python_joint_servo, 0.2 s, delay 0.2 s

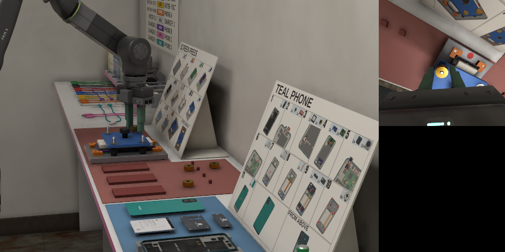R joints -18 39 86 0 55 -14, 555 94 69, 0 0 -100, 53 -85 0, 35. Torso joints 354. Base. Camera 206 -1673 498, 27 93 -23, 96 -28 1
arm.servo_j([-0.317, 0.679, 1.497, -0.003, 0.966, -0.242])
arm.gripper.move(0.035)
torso.move(0.354)
base.move(0.000, 0.000, 0.000)

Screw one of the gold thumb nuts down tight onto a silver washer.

arm.servo_j([-0.316, 0.679, 1.497, -0.003, 0.965, -1.210])
